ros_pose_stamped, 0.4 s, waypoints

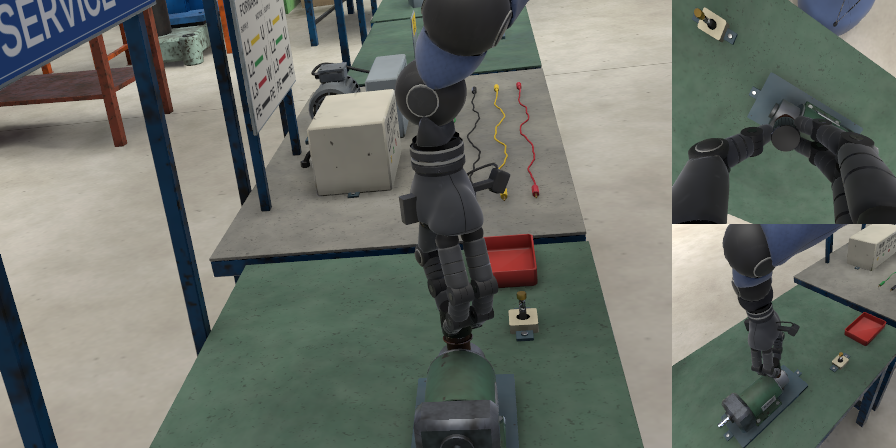R 808 40 148, -1 0 -100, -46 89 0, 24, tips 0 -24 176, 15 22 178, -15 23 177. Base. Camera 733 1033 667, 19 -91 -37, -98 -14 -14
pose: {position: {x: 0.8080, y: 0.0399, z: 0.1478}, orientation: {x: 0.236, y: -0.972, z: 0.001, w: 0.003}}
gripper: {position: 0.0244}
thumb: {thumb_x: 0.0000, thumb_y: -0.0242, thumb_z: 0.1758}
index: {index_x: 0.0152, index_y: 0.0222, index_z: 0.1780}
middle: {middle_x: -0.0152, middle_y: 0.0231, middle_z: 0.1772}
base: {forward: 0.0000, left: 0.0000, turn_left: 0.000}

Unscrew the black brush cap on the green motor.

pose: {position: {x: 0.8093, y: 0.0420, z: 0.1486}, orientation: {x: 0.609, y: -0.793, z: 0.002, w: 0.004}}
gripper: {position: 0.0098}
thumb: {thumb_x: 0.0000, thumb_y: 0.0000, thumb_z: 0.1650}
index: {index_x: 0.0152, index_y: 0.0010, index_z: 0.1701}
middle: {middle_x: -0.0152, middle_y: 0.0051, middle_z: 0.1705}
base: {forward: 0.0001, left: 0.0000, turn_left: 0.000}
